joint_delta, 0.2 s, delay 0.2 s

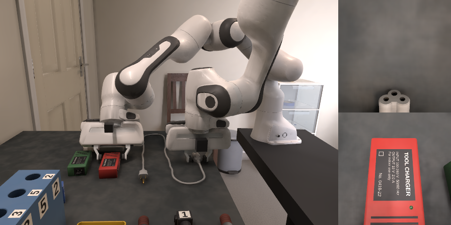R joints 21 53 8 81 43 42 77, 700 46 20, -7 59 -81, 99 12 1, 62. L joints 23 20 17 138 -14 23 -32, 430 32 14, 0 -1 -100, -99 -12 0, 39. Camera 513 740 354, 1 -97 -26, -100 -2 2

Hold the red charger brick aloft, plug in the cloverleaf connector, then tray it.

R500500500500500500500460
